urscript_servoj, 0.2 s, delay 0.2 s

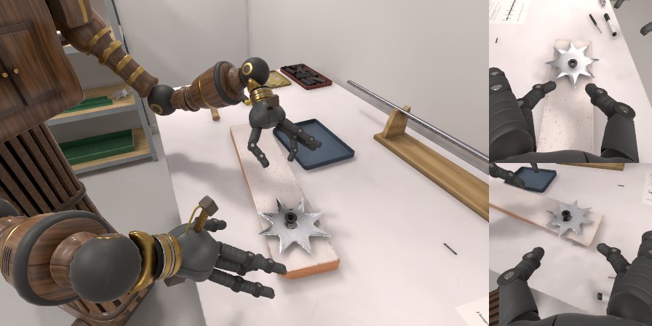R joints 36 -1 72 48 -82 28, 719 -54 146, 33 75 -57, 92 -40 2, 86, tips 0 -53 145, 23 102 129, 0 51 147, -23 102 129. L joints 31 13 85 49 -82 41, 711 197 157, 49 -57 -65, -79 -61 -6, 46, tips 0 33 145, 23 -100 132, 0 -31 146, -23 -102 129. Torso joints 756. Camera 873 -318 571, -35 70 -62, 91 41 -4
servoj([0.6363, -0.0164, 1.2617, 0.8401, -1.4340, 0.4938]) # right
rq_move(82) # right
set_thumb([0.000, -0.053, 0.145]) # right
set_index([0.023, 0.102, 0.129]) # right
set_middle([0.000, 0.051, 0.147]) # right
set_ring([-0.023, 0.102, 0.129]) # right
servoj([0.5420, 0.2266, 1.4856, 0.8476, -1.4297, 0.7126]) # left
rq_move(161) # left
set_thumb([0.000, 0.033, 0.145]) # left
set_index([0.023, -0.100, 0.132]) # left
set_middle([0.000, -0.031, 0.146]) # left
set_ring([-0.023, -0.102, 0.129]) # left
set_torso([0.756])

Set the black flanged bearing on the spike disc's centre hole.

servoj([0.6370, -0.0155, 1.2602, 0.8409, -1.4334, 0.4936]) # right
rq_move(81) # right
servoj([0.5438, 0.2237, 1.4835, 0.8455, -1.4301, 0.7117]) # left
set_index([0.023, -0.103, 0.128]) # left
set_ring([-0.023, -0.102, 0.130]) # left
